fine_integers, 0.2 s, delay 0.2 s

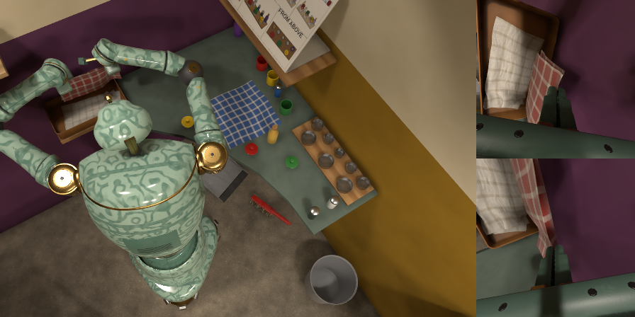R 583 88 195, 47 17 -87, 81 30 50, 2. L 523 258 198, 46 17 -87, 81 31 49, 2. Base. Camera -434 -187 1451, 39 -10 -91, -18 -98 3
58273,8787,19535,15914,22765,6035,176,52304,25820,19758,15802,22882,5991,181,0,0,0

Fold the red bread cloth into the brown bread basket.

58143,13226,18207,15574,22268,6768,83,52025,30291,18397,15531,22369,6854,95,-11,-1,-2
